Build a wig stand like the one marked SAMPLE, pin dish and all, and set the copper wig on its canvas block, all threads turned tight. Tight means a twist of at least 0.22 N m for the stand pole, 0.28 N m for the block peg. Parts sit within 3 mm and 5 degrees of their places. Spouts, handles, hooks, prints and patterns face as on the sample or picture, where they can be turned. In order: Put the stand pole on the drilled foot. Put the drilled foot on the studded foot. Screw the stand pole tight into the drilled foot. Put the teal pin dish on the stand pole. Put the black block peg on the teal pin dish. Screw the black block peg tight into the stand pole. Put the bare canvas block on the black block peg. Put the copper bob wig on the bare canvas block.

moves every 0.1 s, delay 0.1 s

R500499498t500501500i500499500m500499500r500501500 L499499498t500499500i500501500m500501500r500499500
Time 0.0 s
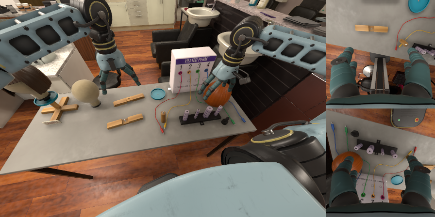C553 R560588341500600500408500462112t519434631i519566631m481566631r481434631e616539289 L460576338500600500592500538112t519566631i519434631m481434631r481566631e418532275

R498500498500496500500t500512500i500488500m500488500r500512500 Lt500488500i500512500m500512500r500488500
R496502498500491500500
R492504498500480500500t500511500i500489500m500489500r500511500e497502507 Lt500489500i500511500m500511500r500489500
R488507499500469500500t500510499i500490499m500490499r500510499e495495508 Lt500489500i500511500m500511500r500489500
R484509499500461500500t500511500i500490500m500490500r500510500e493489509 Lt500489500i500511500m500511500r500489500
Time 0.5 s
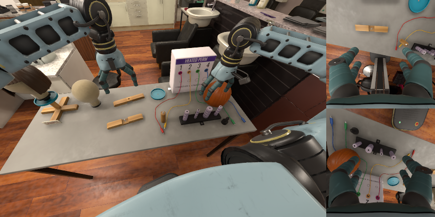C553 R558589341500600500416500445089t519448631i519553632m481553632r481447632e615540291 L460576338500600500592500538089t519552631i519447631m481447631r481553631e418532275

R482510499501456500500t500511500i500489500m500489500r500511500 Lt500489500i500511500m500511500r500489500
R481510499501454500500t500512500i500489500m500489500r500511500 Lt500489500i500511500m500511500r500489500
R481510499500453501500t500512500i500489500m500489500r500511500 Lt500489500i500511500m500511500r500489500
R481510500500454501500t500512500i500489500m500489500r500511500 Lt500489500i500511500m500511500r500489500
R482510500500454501500t500512500i500489500m500489500r500511500 L500500499t500488500i500511500m500511500r500489500
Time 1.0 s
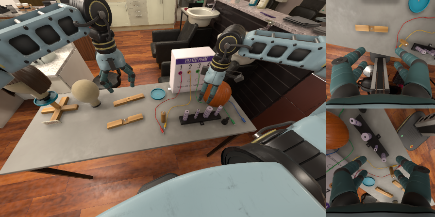C553 R550593341500600500467500405055t519466631i519537631m481537631r481463631e611533295 L460576338500600500592500538056t519535631i519463632m481463632r481537632e418532275

R482510500501454500500t500507500i500488500m500488500r500512500 Lt500488500i500512500m500512500r500488500
R482510499501453500500t500505500i500490500m500490500r500510500 Lt500494500i500512500m500512500r500488500
R481510499500453500500t500504500i500494500m500494500r500506500 Lt500495499i500506499m500506499r500494499
R481510499500453501500t500504499i500495499m500495499r500505499 Lt500498499
R481510499500454501500t500512497i500485495m500485495r500515495 Lt500492498i500509497m500509497r500492497
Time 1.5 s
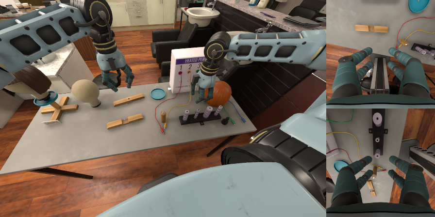C553 R543598342501600500534500406034t519476631i519526631m481526631r481474631e605528301 L460576338500600500592500538033t519524631i519475631m481475631r481525631e418532275

R481510499500454501500t500501500i500499500m500499500r500501500 Lt500499500i500502500m500502500r500498500
R482510499500454501500t500498501 Lt500494498i500512497m500512497r500488497
R482510500500453500500i500506502m500506502r500494502 Lt500501501i500499501m500499501r500501501
R482510500500453501500e485500515 Lt500502501i500498501m500498501
R481510500500453500500t500499500e485501515
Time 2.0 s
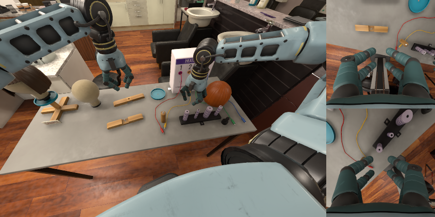C553 R535603342501600500585499448031t519476631i519524631m481524631r481476631e599526306 L460576338500600500592500538023t519520631i519481630m481481630r481520630e418532275

R481510499501454501500e486502514
R481510499501454501500e485500513
R481510499500454501500e484500513
R482510499500453500500e483501514
R482510499500453500500e483503514
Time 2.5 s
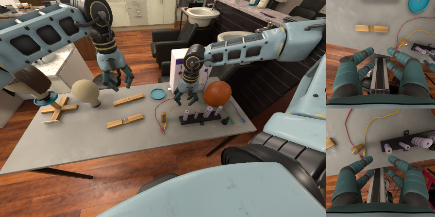C553 R528607342501600500599499513032t519476631i519524631m481524631r481476631e593526312 L460576338500600500592500538028t519522631i519478631m481478631r481522631e418532275

R481510500500453501500
R481510500500454501500
R481510500500454501500
R481510500501454501500
R482510499501453500500
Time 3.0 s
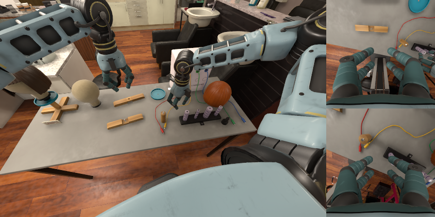C553 R520612343500600500570500572032t519476631i519524631m481524631r481476631e585527317 L460576338500600500592500538028t519522631i519478631m481478631r481522631e418532275

R482510499500453500500
R482510499500453500500e483508511
R481510499500454500500e484510511
R481511500500454501500
R481510499500454501500
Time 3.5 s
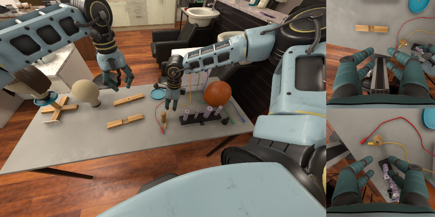C553 R512617343501600500509500600032t519476631i519524631m481524631r481476631e578530321 L460576338500600500592500538028t519522631i519478631m481478631r481522631e418532275

R481510500500453501500
R482510499500454500500
R482510500500454500500
R484509499500460500500
R487507499501469501500
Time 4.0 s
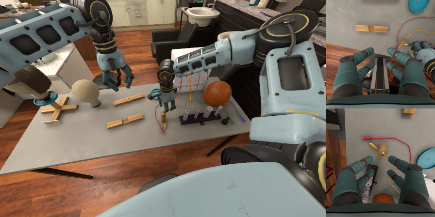C553 R505621344501600500446501584032t519476631i519524631m481524631r481476631e571532325 L461576338500600500592500538028t519522631i519478631m481478631r481522631e419532275

R492504499501480501500
hold
hold
hold
hold
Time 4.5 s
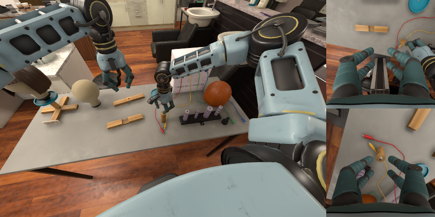C553 R503622344500600500432500574032t519476631i519524631m481524631r481476631e570533325 L460576338500600500592500538028t519522631i519478631m481478631r481522631e419532275

hold
hold
R500499498 L499499497
R500499497
L499499497
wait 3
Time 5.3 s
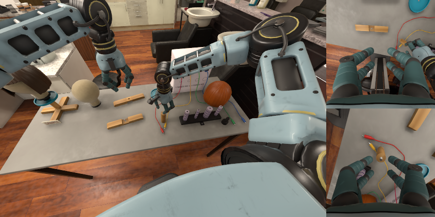C553 R503622343500600500432500574032t519476631i519524631m481524631r481476631e570533325 L460576338500600500592500538028t519522631i519478631m481478631r481522631e418532275

R500502499e500506501 L500502498
R500508499e500514502 L500509498e501510501
R500518499e499522502 L500518498e500518501
R500527499e497526502 L500527498e500525501
R499530499e496528502 L500531499e500529501
R499527499e497527501 L499528499e500528501
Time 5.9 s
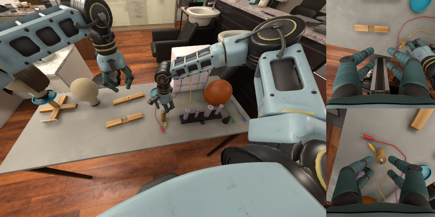C553 R503624343500600500432500574032t519476631i519524631m481524631r481476631e570536326 L460577338500600500592500538028t519522631i519478631m481478631r481522631e418533275

R500524498e498526501 L499525499e501526501
R500519498500500500500e500524500 L500519498e502523500
R500512498e500518499 L500512498e502517500
hold
hold
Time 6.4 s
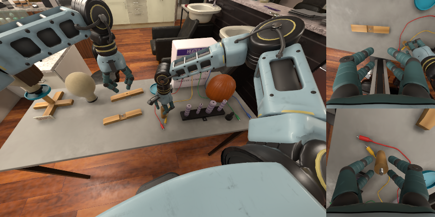C553 R503623343500600500432500574032t519476631i519524631m481524631r481476631e570534325 L460576338500600500592500538028t519522631i519478631m481478631r481522631e418532275

hold
R500500499
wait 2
Rt500505500i500495500m500495500r500505500
hold
Rt500505500i500495500m500495500r500505500
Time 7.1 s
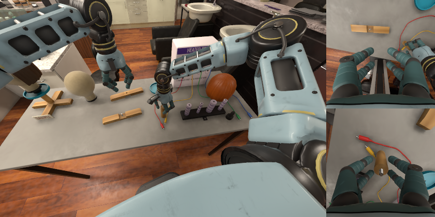C553 R503622343500600500432500574028t519478631i519522631m481522631r481478631e570534326 L460576338500600500592500538028t519522631i519478631m481478631r481522631e418532275

Rt500505500i500495500m500495500r500505500
Rt500505500i500495500m500495500r500505500
Rt500505500i500495500m500495500r500505500
Rt500505500i500495500m500495500r500505500
Rt500505500i500495500m500495500r500505500
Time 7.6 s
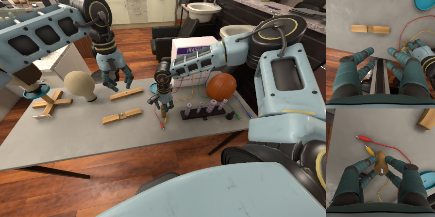C553 R503622343500600500432500574014t519485631i519515631m481515631r481485631e570534326 L460576338500600500592500538028t519522631i519478631m481478631r481522631e418532275

Rt500501500i500499500m500499500r500501500
Rt500504498i500494497m500494497r500506497
Rt500507497i500489495m500489495r500511495
Rt500509496i500486494m500486494r500514494
R500496499
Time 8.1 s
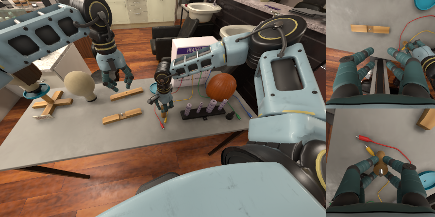C553 R503622343500600500432500574004t519490630i519510630m481510630r481490630e570534326 L460576338500600500592500538028t519522631i519478631m481478631r481522631e418532275

R500492499t500507497i500488495m500488495r500512495
R500483499
R499474498
R499471498
R500474498
